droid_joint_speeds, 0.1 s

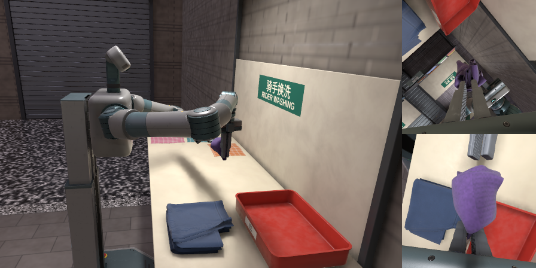R joints 103 45 -91 110 -79 94 -35, 561 -230 308, 0 0 -100, 99 17 0, 9. L joints 69 38 -86 120 -165 1 -158, 539 -101 334, 17 -98 0, 81 15 56, 13. Torso joints 751. Base. Camera 191 -1408 775, 20 94 -29, 98 -20 4

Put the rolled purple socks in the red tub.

[0.00, 0.01, 0.00, 0.00, 0.00, 0.00, -0.01, 0.95, 0.00, -0.01, 0.00, 0.00, 0.00, 0.01, 0.00, 0.90, 0.000, 0.004, -0.041, 0.00]
